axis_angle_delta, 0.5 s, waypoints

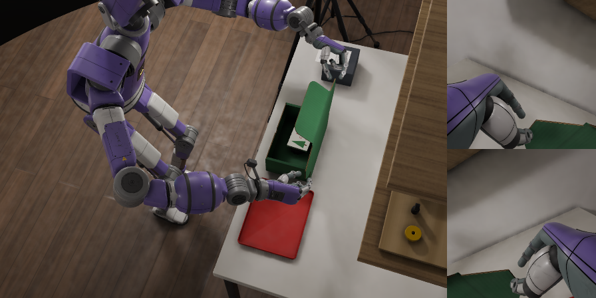R 647 -194 186, 30 82 -49, 94 -34 1, 11, tips 15 29 124, 15 65 125, 6 43 74, -10 40 66. L 646 195 185, 29 -81 -50, -94 -34 0, 10, tips 15 -29 124, 15 -64 125, 6 -44 74, -10 -40 66. Base. Camera 786 -908 1654, -24 44 -87, 94 34 -9

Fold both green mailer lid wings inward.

right position: 0.2 2.9 0.0; rotation: 0.36 0.93 -0.02 0.6; gripper: 0.1; thumb: 0.0 0.6 0.0; index: 0.0 -0.9 0.0; middle: 0.0 0.0 0.0; ring: 0.0 0.1 -0.1
left position: 0.2 -3.0 0.0; gripper: 0.0; thumb: 0.0 -0.9 0.0; index: 0.1 0.8 0.0; middle: 0.0 0.0 0.0; ring: 0.0 0.0 0.0
base: 0.0 0.0 0.0
